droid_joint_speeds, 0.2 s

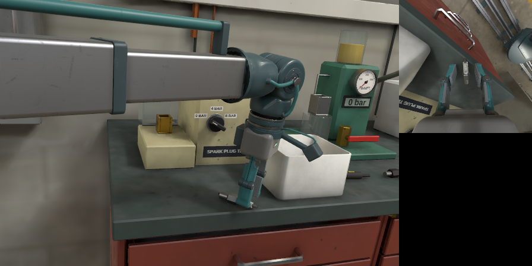R joints 70 89 169 169 5 -91 -114, 342 -734 31, 6 6 -100, -70 71 0, 40. Torso joints 683. Camera -184 -465 320, 92 -28 -29, -27 -96 8

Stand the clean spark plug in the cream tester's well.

[0.00, -0.06, -0.001, -0.001, 0.00, 0.06, 0.00, 0.58, 0.000]
